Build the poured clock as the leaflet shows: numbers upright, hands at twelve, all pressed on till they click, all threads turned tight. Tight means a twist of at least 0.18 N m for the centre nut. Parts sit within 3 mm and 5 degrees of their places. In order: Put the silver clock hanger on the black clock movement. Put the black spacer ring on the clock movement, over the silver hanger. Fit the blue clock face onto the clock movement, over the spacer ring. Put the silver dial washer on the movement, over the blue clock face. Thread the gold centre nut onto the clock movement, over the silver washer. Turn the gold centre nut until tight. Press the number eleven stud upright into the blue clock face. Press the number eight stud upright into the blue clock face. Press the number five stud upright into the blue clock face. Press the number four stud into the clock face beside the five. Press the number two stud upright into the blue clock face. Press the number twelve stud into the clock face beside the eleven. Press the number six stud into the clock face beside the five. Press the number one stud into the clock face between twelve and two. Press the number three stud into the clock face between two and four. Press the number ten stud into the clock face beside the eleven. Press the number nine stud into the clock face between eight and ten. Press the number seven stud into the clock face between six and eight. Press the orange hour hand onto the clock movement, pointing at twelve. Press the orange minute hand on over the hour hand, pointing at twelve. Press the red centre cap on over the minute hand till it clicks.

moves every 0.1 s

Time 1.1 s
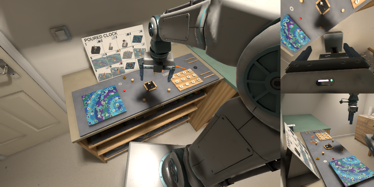C554 R521604346500600501600500492110e541516267

hold
B500500497
B499500490
B498500479
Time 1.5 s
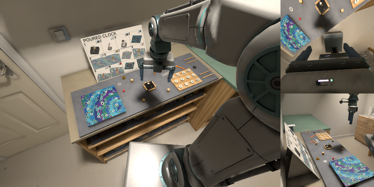C554 R521604346500600501600500492110e541516267

R501500500 B498500467
B497500456
B496500447
B496500439
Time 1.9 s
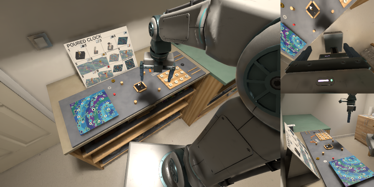C554 R521604346500600501600500492110e540516267

B496500432
R501500501 B495500426
B494500421
B494500417
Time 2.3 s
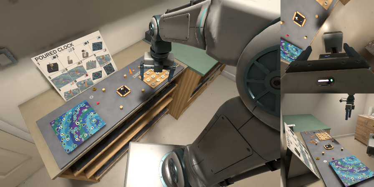C554 R521604346500600501600500492110e540516267

B494500415
B494501414
B494501415
B494500417
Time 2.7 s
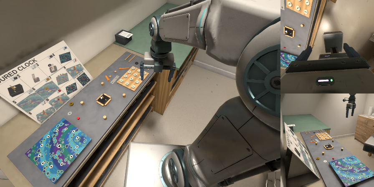C554 R521604346500600501600500492110e540516267

B494500421
B495500426
B495500432
B496500440
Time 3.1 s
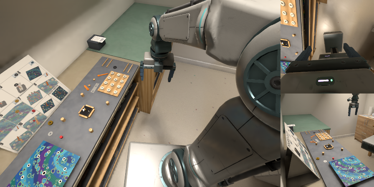C554 R521604346500600501600500492110e540516267

B496500449
B497500458
R499500500 B497500469
B498500479
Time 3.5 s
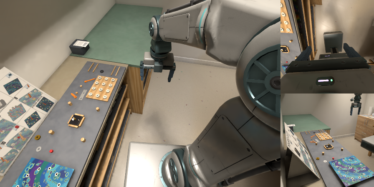C554 R521604346500600501600500492110e541516267

hold
R499500499 B507500497
B521500499
B537500498
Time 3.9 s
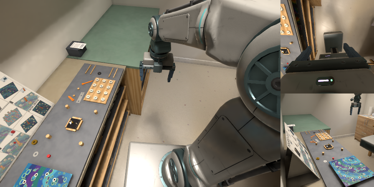C554 R521604346500600501600500492110e541516265

R501501504 B549500498
B556500497
B556500496
B549500495
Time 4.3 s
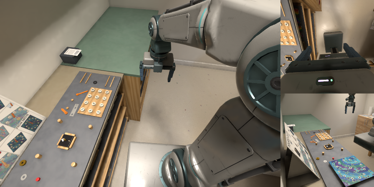C554 R521604346500600501600500492110e541516263

B537500496
B520500498
B506500503
B499500510
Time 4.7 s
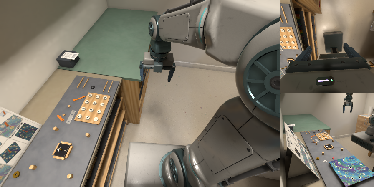C554 R521604346500600501600500492110e541516267

B499500521
B500500532
B501500543
R499500499 B500500552
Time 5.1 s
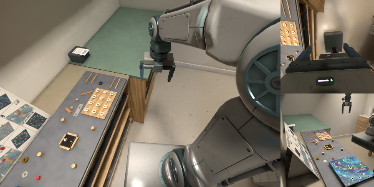C554 R521604346500600501600500492110e541516267

B500500560
B500500567
B501500573
B501500578
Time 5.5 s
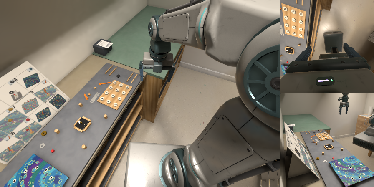C554 R520604346500600501600500492110e541516267

R499500500 B501500582
B500500585
B500500587
B500500586
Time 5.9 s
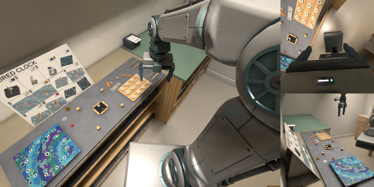C554 R520604346500600501600500492110e541516267

B501500585
B501500581
B501500577
B500500570
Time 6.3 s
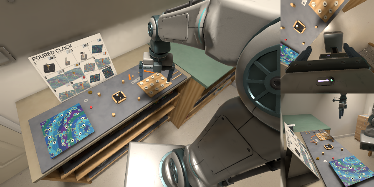C554 R520604346500600501600500492110e541516267

B500500564
B500500555
R501500500 B500500547
B500500536
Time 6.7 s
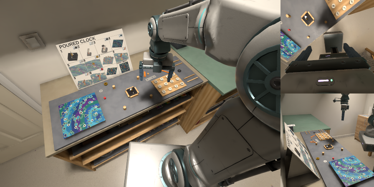C554 R520604346500600501600500492110e541516267

B500500526
R501500500 B501500515
hold
hold
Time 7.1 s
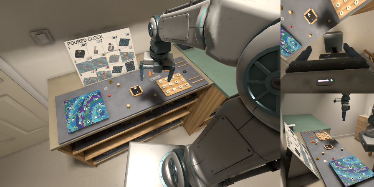C554 R521604346500600501600500492110e541516266

hold
hold
hold
R502509510500490500487
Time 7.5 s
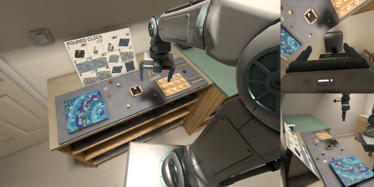C554 R521604346500600501600500493109e541516267

R505519521500479500465
R507529534499469500500
R508533540500462500479
R509537542500459500500
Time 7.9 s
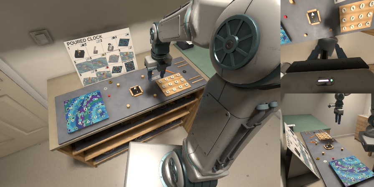C554 R524616360500600500592500539054e540518282

R509537542500458500478
R509537543500458500500
R508537543501458501500
R509537543501459501500
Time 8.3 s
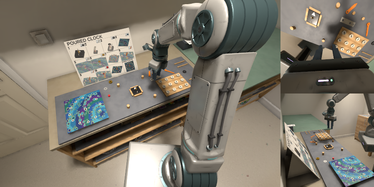C554 R527629376500600499561500580032e541525303

R509537543501459501500
R509537543501458500500
R509537543501458500500
R509537544501458500500
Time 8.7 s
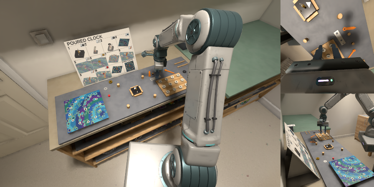C554 R531645393500600499506501600032e546538323

R509536543501460501500
R507531537501465501500
R506523528501473500500
R503513515501484500500
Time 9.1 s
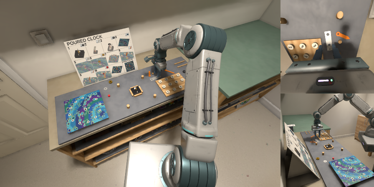C554 R534658409500600499455501589032e551553336

R501504506
hold
hold
R500500500
hold
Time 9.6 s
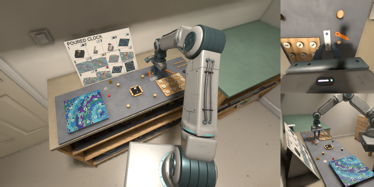C554 R534659410500600500453500588032e552555338

hold
R500511501
R499522502500499500500
R499523501
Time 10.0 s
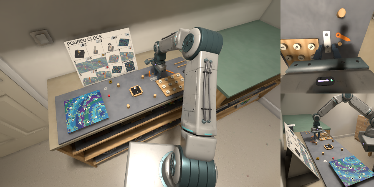C554 R534664410500600500452500588032e552557339

R499515501
R500507499
hold
hold
hold
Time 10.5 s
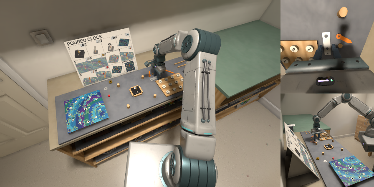C554 R534666411500600500452500588032e552559341

R500502500499500500483
hold
hold
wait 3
R501489500
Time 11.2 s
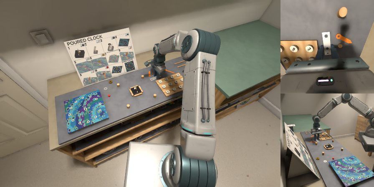C554 R534666411500600500452500588023e552559341

R500475500
R499459499
R496454496500503500500
R488465490500515500500
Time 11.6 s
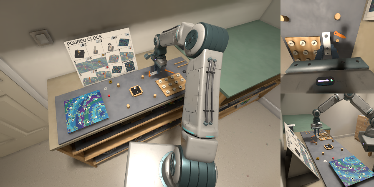C554 R533650410500600500455500589023e551552336

R479482482500528500500
R473495477500535499500
R471498475499537499500
R471499475499538500500
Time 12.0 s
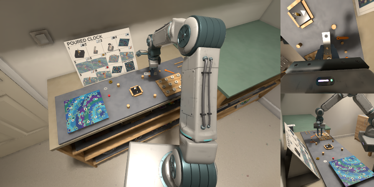C554 R522648400500600500503500600023e543545330

R471499475500538500500
R470500474500538499500
R470500474500538499500
R470500475500538500500
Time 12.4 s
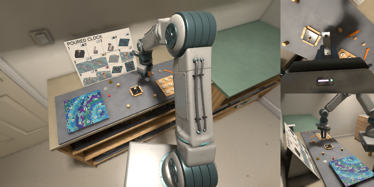C554 R509648390500600500555500584023e533539323

R471499475500537500500
R474500477499534500500
R478501481500530500500
R484503486500523500500
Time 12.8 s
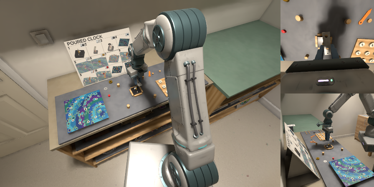C554 R499648381500600500587500550023e524536317

R489504490500515500500
R493506495500507500500
R497506498
R499504499
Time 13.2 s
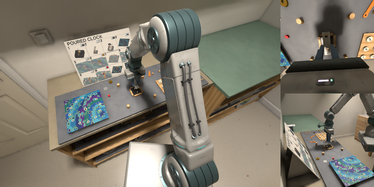C554 R496650379500600500591500542023e521537317

R500501499500500500500
hold
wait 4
R500503500
R500507501501500500500
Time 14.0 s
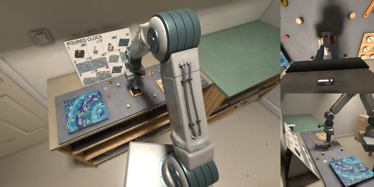C554 R496651379500600500591500542023e521537317

R500512501
R500514500
R500514500
R500513500
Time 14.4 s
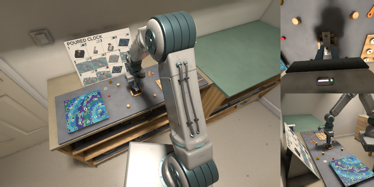C554 R496656379500600501591500542023e520539319

R500512500
R500510500
R500508500
R500507500
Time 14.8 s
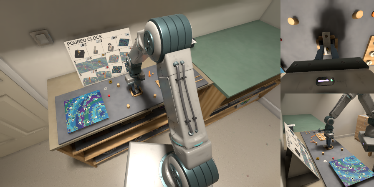C554 R496660380500600501591500542023e519541321

R500504500
hold
hold
R500500500500500500510
